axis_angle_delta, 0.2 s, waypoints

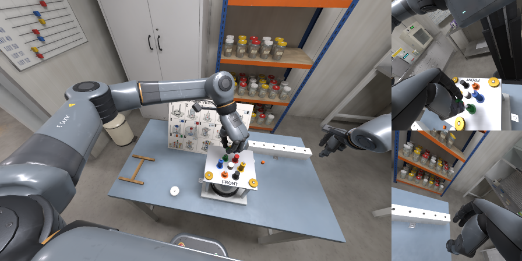R 520 -429 219, -1 0 -100, 87 -49 -1, 41, tips 17 18 123, 26 75 125, 6 75 124, -13 40 66. L 429 -53 259, 0 -1 -100, 71 71 -1, 6, tips 17 -32 124, 24 -54 125, 6 -55 125, -14 -43 56. Base. Head 10 48. Camera 128 13 671, 66 12 -74, 18 -98 0

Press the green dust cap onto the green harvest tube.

right position: 0.0 0.0 0.0; gripper: 4.1; thumb: 0.0 0.0 0.0; index: 0.0 0.0 0.0; middle: 0.0 0.0 -0.1; ring: 0.0 0.0 0.0
left position: -0.1 0.0 -0.8; rotation: -0.88 -0.48 0.00 1.6; gripper: 0.0; thumb: 0.1 -1.5 -0.4; index: 0.0 0.6 -0.2; middle: 0.0 1.1 -0.5; ring: 0.0 0.0 0.0
base: 0.0 0.0 0.0
